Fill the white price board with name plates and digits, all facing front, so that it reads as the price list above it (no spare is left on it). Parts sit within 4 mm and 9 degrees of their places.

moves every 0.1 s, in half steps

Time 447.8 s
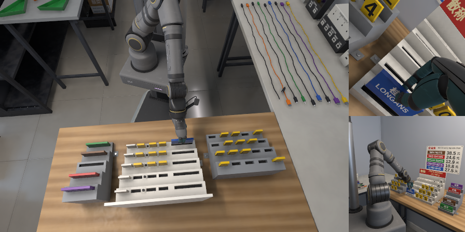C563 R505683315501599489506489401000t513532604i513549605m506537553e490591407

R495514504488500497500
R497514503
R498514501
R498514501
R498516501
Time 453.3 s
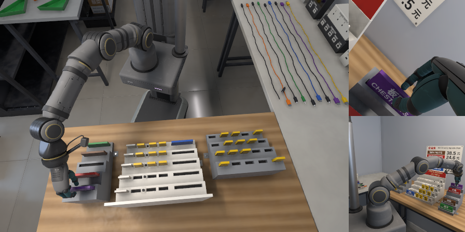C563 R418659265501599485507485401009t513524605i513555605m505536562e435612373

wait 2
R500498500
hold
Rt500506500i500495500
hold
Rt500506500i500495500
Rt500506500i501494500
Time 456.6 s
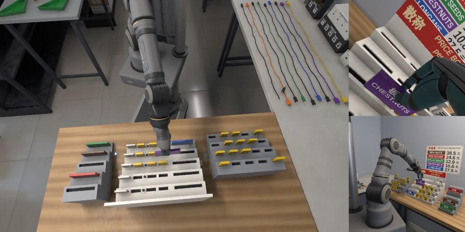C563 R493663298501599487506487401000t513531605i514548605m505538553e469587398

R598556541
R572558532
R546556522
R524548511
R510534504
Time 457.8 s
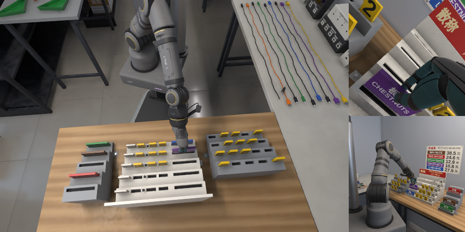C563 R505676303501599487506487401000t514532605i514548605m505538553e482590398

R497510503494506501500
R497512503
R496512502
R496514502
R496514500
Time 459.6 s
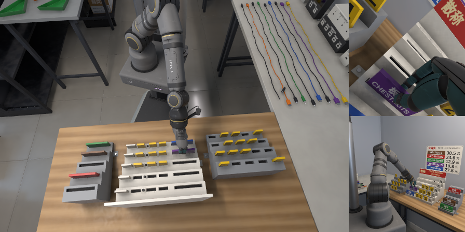C563 R505682303500599484503484401002t514529605i514550606m505538553e489594399

Rt500496500i499504500
Rt500495500i499505500m500499504
Rm500499503
Rt499498500m500499506
Rm500500504
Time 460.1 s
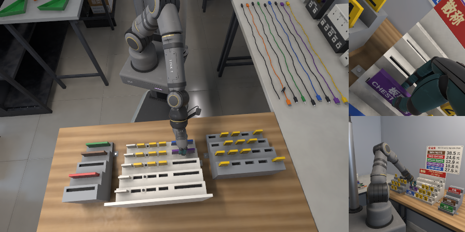C563 R505682303500599484503484401008t513525605i513555606m505536558e490594399

Rm500500504
Rm500501503
R498488501m500500502
R498476501m500500502
R481462502
R456456504
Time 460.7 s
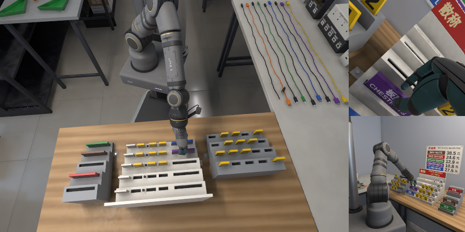C563 R505679303500599484503484401009t513524605i513555606m505537562e488592400

R421462508
R390476512502500499500
R369490514
R358500515502498499500
R367504515502498499500
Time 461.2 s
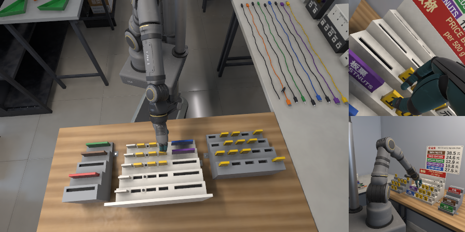C563 R485675305500599485504485401009t513524605i513555606m505537562e473586401

R380506514
R394504512503498501500
R400504510
R402504509
R404504508
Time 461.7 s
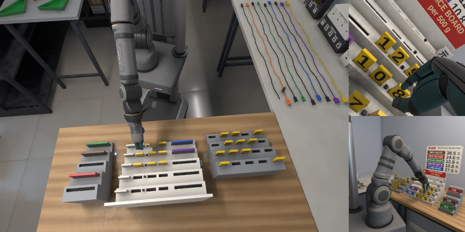C563 R463676308500599486505486401009t513524605i513555606m505537562e456584401

R400506510502500499500
R390506512
R379504512502498499500
R367504513
R360504514
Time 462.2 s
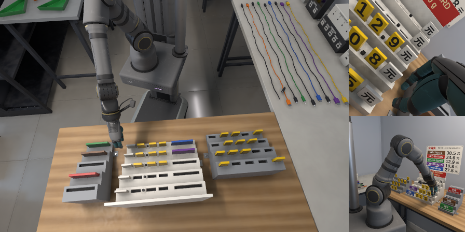C563 R442678310500599488506488401009t513524605i513555606m505537562e435588405

R357508515
R365516514500500500500
R384530513502498499500
R413542509
R449550507
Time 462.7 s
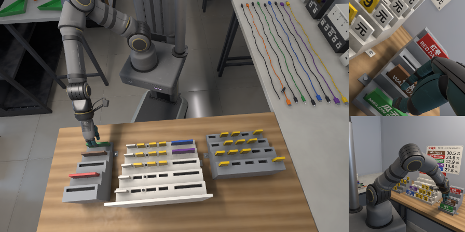C563 R417682313501599488507488401009t513524605i513555606m505537562e413600412

R476550504
R494540501
R499526498
hold
R500504500
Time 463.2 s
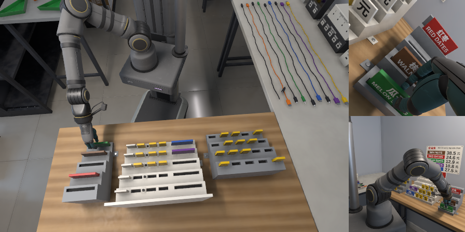C563 R414689313501599489507489401009t513524605i513555606m505537562e410603410

R500500500
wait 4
R502500499
hold
hold
hold
Rt500503500i500496500
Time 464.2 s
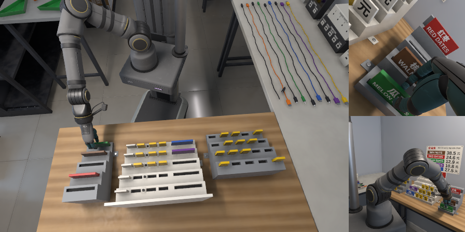C563 R414689313501599489507489401009t513524605i513555606m505537562e411603410

Rt500506500i500493500
Rt500506500i500493500
Rt500506500i501492500
Rt500506500i501493499
Rt500503499i501495499
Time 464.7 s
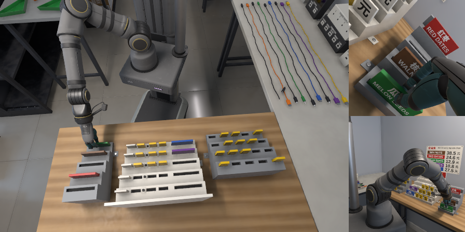C563 R414689313501599489507489401000t513530605i513547606m505537562e411603410

Rt501507497i501492497m500500499
Rt501509496i502490496m500500497
hold
R500488500t501511497m500500497
R500474500m500500497
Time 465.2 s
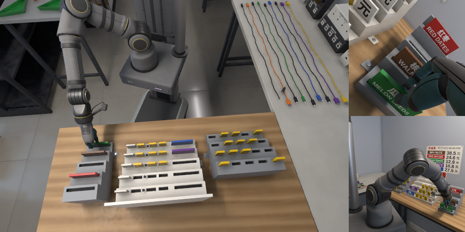C563 R414689313501599489507489401000t513530605i514546606m505537559e411603410

R504450498
R512428497
R537416491i501490497m500500497
R567414484
R598426476
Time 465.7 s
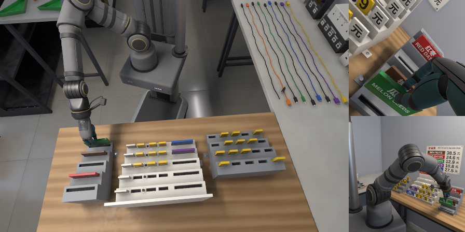C563 R419676312501599489507489401000t513531605i514547606m505537555e414598414

R620442471502500499500i501489496m500501498
R632460468
R636468466
R636472466
R636472466
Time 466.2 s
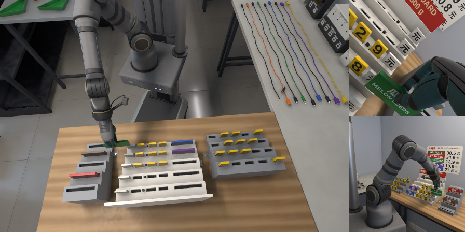C563 R444667306501599490507490401000t513531605i513546606m505538553e432589407

R636472466
R634474467500502500500e569492464
R634474467e558500462
R636474468
R636472468
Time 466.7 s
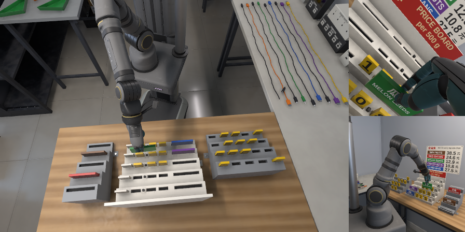C563 R471662299501599490506490401000t513531605i513546606m505538553e445587399

R636474468
R634480467
R632488468
R618506471500500500500
R599526477
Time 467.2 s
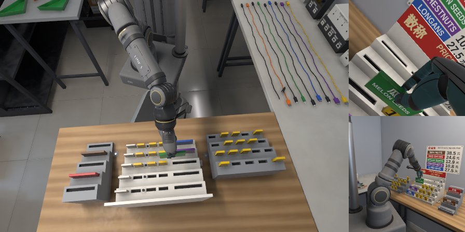C563 R497659293500600490506490401000t513531605i513546606m505538553e454591388

R567542484
R539550490
R516542497e508518477
R504530498e500512485
R500516500e499506492
